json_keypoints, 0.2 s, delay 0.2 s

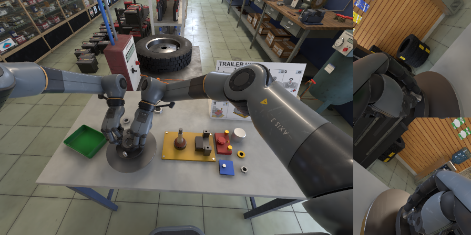R 448 127 968, -16 25 -96, -95 21 21, 0, tips 12 44 121, 25 59 125, 6 56 123, -14 43 56. L 469 225 968, -23 -16 -96, 96 -22 -19, 0, tips 13 -44 121, 25 -59 125, 6 -56 123, -14 -43 56. Head -2 49. Camera 133 -1 1479, 66 -3 -75, -4 -100 0
{"right": {"points": [467.2, 96.8, 1082.8, 458.0, 124.6, 966.0, 438.9, 128.9, 970.3], "thumb": [11.8, 43.8, 120.9], "index": [24.5, 58.7, 124.7], "middle": [5.6, 56.1, 123.3], "ring": [-13.6, 43.2, 56.3]}, "left": {"points": [497.1, 244.4, 1082.9, 478.7, 222.7, 965.9, 459.6, 227.0, 969.8], "thumb": [12.6, -43.7, 120.6], "index": [24.6, -59.0, 125.2], "middle": [5.6, -56.3, 122.8], "ring": [-13.6, -43.1, 56.1]}, "head": [-0.037, 0.851]}

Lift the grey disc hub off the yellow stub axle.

{"right": {"points": [463.6, 93.8, 1048.3, 454.8, 122.4, 931.7, 435.7, 126.6, 935.9], "thumb": [22.4, 78.5, 99.4], "index": [22.5, 36.1, 113.6], "middle": [5.6, 40.9, 113.3], "ring": [-13.5, 43.3, 56.3]}, "left": {"points": [494.6, 244.1, 1049.7, 476.6, 222.3, 932.7, 457.4, 226.7, 936.5], "thumb": [23.2, -79.0, 98.2], "index": [22.4, -33.9, 113.0], "middle": [5.6, -41.7, 113.9], "ring": [-13.5, -43.1, 56.0]}}
